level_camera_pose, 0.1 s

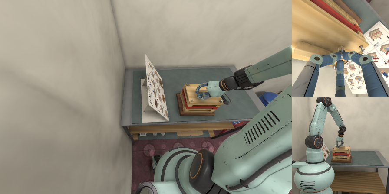R 334 534 362, -29 91 28, -95 -27 -13, 7, tips 0 -5 143, 7 7 144, -17 9 147. Base. Camera 737, 0 84 54, 100 0 0
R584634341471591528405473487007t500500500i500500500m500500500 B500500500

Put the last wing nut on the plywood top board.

R583633341471592528404474487000t500506496i496493496
